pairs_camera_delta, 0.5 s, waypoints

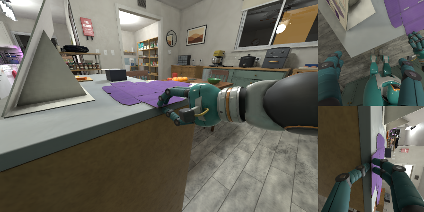R 19 1 302, -66 2 75, -21 -96 -17, 4, tips 0 -11 145, 12 10 147, -12 10 147. L -207 -175 126, 0 92 39, 99 -7 16, 126, tips 0 75 145, 12 -74 147, -12 -74 147. Base. Camera 252, 0 -92 -38

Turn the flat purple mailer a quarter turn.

R: position x=+14 y=-2 z=+3 rotation rx=+0.0 ry=-1.9 rz=-0.7 grip=-4 thumb thumb_x=+0 thumb_y=+30 thumb_z=-17 index index_x=+0 index_y=-23 index_z=-11 middle middle_x=+0 middle_y=-24 middle_z=-11
